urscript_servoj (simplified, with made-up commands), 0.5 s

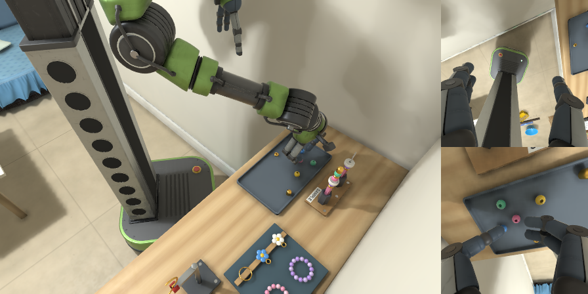R joints 14 0 70 41 -43 115, 486 -270 37, 4 2 -100, -89 -45 -4, 29, tips 0 -24 129, 12 22 131, -12 23 131. L joints -29 -19 125 30 -78 130, 318 24 255, 2 -2 -100, 18 -98 2, 126, tips 0 75 145, 12 -74 147, -12 -74 147. Torso joints 842. Base. Camera 202 -733 669, 6 64 -77, 99 -13 -3
right: servoj([0.2518, -0.0077, 1.2304, 0.7099, -0.7512, 2.0124])
right: rq_move(196)
right: set_thumb([0.000, -0.024, 0.129])
right: set_index([0.012, 0.022, 0.131])
right: set_middle([-0.012, 0.023, 0.131])
left: servoj([-0.5136, -0.3350, 2.1897, 0.5322, -1.3648, 2.2776])
left: rq_move(0)
left: set_thumb([0.000, 0.075, 0.145])
left: set_index([0.012, -0.074, 0.147])
left: set_middle([-0.012, -0.074, 0.147])
set_torso([0.842])
set_base([0.000, 0.000, 0.0000])

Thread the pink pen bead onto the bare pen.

right: servoj([0.2541, 0.0424, 1.0734, 0.7959, -0.6742, 1.8970])
right: rq_move(210)
right: set_thumb([0.000, -0.020, 0.129])
right: set_index([0.012, 0.020, 0.130])
right: set_middle([-0.012, 0.019, 0.131])
